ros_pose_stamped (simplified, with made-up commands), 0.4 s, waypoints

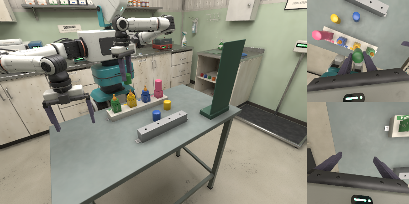R 401 -376 109, 0 0 -100, 32 95 0, 128. L 330 -59 223, 0 1 -100, 38 -93 -1, 41. Base. Camera 1004 -438 485, -67 56 -49, 65 76 -3
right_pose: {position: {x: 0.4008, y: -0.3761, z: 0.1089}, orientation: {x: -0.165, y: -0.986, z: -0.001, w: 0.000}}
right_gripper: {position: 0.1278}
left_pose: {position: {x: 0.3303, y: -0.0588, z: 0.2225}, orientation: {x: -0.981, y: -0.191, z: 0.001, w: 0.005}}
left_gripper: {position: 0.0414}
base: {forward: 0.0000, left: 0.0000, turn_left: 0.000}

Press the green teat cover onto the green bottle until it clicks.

right_pose: {position: {x: 0.4007, y: -0.3751, z: 0.1092}, orientation: {x: -0.165, y: -0.986, z: 0.000, w: -0.001}}
left_pose: {position: {x: 0.3191, y: -0.1394, z: 0.1785}, orientation: {x: -0.982, y: -0.191, z: 0.000, w: 0.001}}
left_gripper: {position: 0.0315}
